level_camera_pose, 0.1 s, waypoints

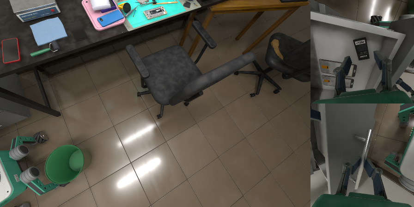R -1137 871 -65, -32 76 56, 38 64 -67, 8. L -1120 833 94, 0 100 0, 81 0 -59, 60. Base. Camera 895, 9 94 31, 100 -10 0
R216718234468576556538564433008 L220708274500600500581500441060 B500500500

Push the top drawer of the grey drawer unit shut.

R216718234468577556538564433000 L220712274500600500581500441060
